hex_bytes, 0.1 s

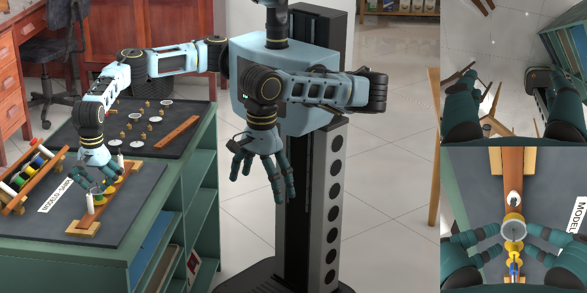R -353 876 1583, 0 100 0, -98 0 21, 33, tips 19 -25 109, 19 24 109, -19 24 109, -19 -25 109. L 69 671 1222, 0 100 0, -67 0 74, 112, tips 19 66 131, 19 -66 131, -19 -66 131, -19 66 131. Base. Camera 947, -1 43 90, 100 2 0

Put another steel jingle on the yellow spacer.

7F78027BE800800800B54800800800800800800800800800800800800800800800800800800000800800800800800800800800800800800800800800800
